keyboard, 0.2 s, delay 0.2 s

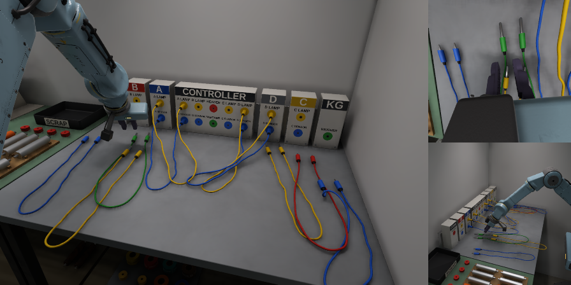R -266 343 750, -3 86 51, 100 -1 7, 21. Base. Camera 1238, 1 47 88, 100 -1 0

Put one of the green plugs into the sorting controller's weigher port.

> f4 w3
